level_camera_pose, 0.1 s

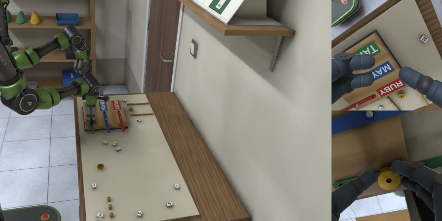R -289 880 1368, -1 100 0, 10 0 -100, 25, tips 0 -22 144, 12 14 144, -12 25 147. L -372 740 1587, 3 100 -1, 38 0 93, 26, tips 0 22 129, 12 -21 131, -12 -21 131. Base. Camera 957, 5 51 86, 100 -10 0
R428720592499600500510500400025t500500500i500500500m500500500 L407685647503600499538500593026t500500500i500500500m500500500 B500500500

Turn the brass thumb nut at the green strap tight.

R427720592500600500510500400037t500496501i500516502m500501499 L407685647503600499538499593026t500501500
